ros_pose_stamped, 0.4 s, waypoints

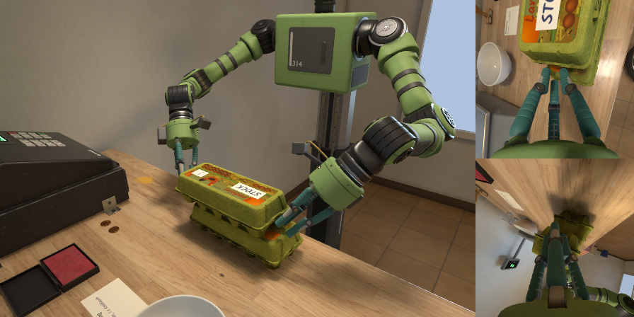R 627 -36 98, 45 53 -72, -70 -29 -65, 19. L 627 257 100, 44 -53 -72, -84 -53 -13, 19. Camera 1051 518 460, -68 -61 -41, -66 75 -3
right_pose: {position: {x: 0.6270, y: -0.0363, z: 0.0977}, orientation: {x: -0.801, y: 0.465, z: -0.064, w: 0.370}}
right_gripper: {position: 0.0190}
left_pose: {position: {x: 0.6270, y: 0.2566, z: 0.0998}, orientation: {x: 0.801, y: -0.468, z: 0.351, w: 0.127}}
left_gripper: {position: 0.0194}

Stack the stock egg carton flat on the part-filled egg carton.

right_pose: {position: {x: 0.6267, y: -0.0236, z: 0.0939}, orientation: {x: -0.803, y: 0.463, z: -0.062, w: 0.370}}
left_pose: {position: {x: 0.6259, y: 0.2434, z: 0.0960}, orientation: {x: 0.803, y: -0.464, z: 0.352, w: 0.126}}
